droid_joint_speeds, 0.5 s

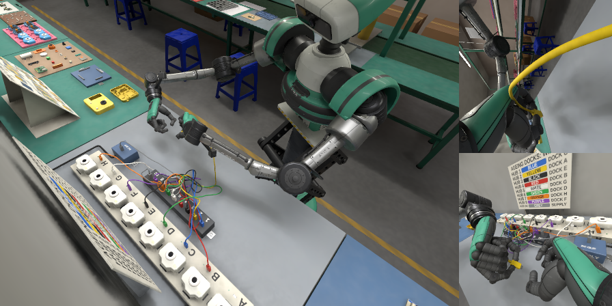R joints 51 33 -28 60 101 -85 -18, 543 -176 106, -49 59 -64, 77 64 0, 12, tips 17 28 106, 18 66 107, 7 44 74, -10 40 66, -21 39 60. L joints 59 14 -60 80 92 -56 -110, 512 -147 108, 51 -54 -67, 72 69 -2, 2, tips 18 -34 107, 19 -56 109, 7 -45 63, -10 -42 56, -22 -41 51. Torso joints 273. Base. Camera 658 577 796, -31 -59 -74, -91 40 6

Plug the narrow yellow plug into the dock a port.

[-0.20, 0.44, -0.07, 0.84, -0.30, 0.39, 0.50, 0.88, 0.000, 0.002, 0.000, 0.000, 0.000, 0.000, 0.000, 0.000, 0.000, 0.000, 0.000, 0.000, 0.000, 0.000, 0.000, -0.23, 0.56, 0.04, 0.77, -0.15, 0.11, 0.50, 1.00, 0.000, 0.000, 0.000, 0.000, 0.000, 0.000, 0.000, 0.000, 0.000, 0.000, 0.000, 0.000, 0.000, 0.000, 0.000, 0.000, 0.000, 0.000, 0.000]
